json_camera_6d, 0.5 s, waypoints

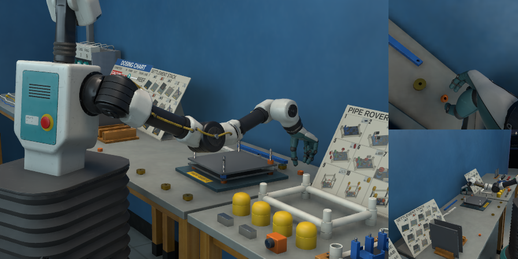R 375 110 2063, 0 98 22, 81 -13 57, 36, tips 15 21 124, 24 73 125, 6 72 125, -10 40 66, -21 40 59. Base. Camera 615, 0 -98 -22
{"arm": {"position": [0.375, 0.110, 2.063], "rotation": [-0.586, -0.178, 0.791, 0.810, -0.129, 0.572], "gripper": 0.036, "thumb": [0.015, 0.021, 0.124], "index": [0.024, 0.073, 0.125], "middle": [0.006, 0.072, 0.125], "ring": [-0.010, 0.040, 0.066], "little": [-0.021, 0.040, 0.059]}, "base": [0.000, 0.000, 0.000]}

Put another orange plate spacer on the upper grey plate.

{"arm": {"position": [0.375, 0.146, 2.072], "rotation": [-0.586, -0.177, 0.791, 0.810, -0.131, 0.571], "gripper": 0.036, "thumb": [0.015, 0.021, 0.124], "index": [0.024, 0.073, 0.125], "middle": [0.006, 0.072, 0.125], "ring": [-0.010, 0.040, 0.066], "little": [-0.021, 0.040, 0.059]}, "base": [0.000, 0.000, 0.000]}
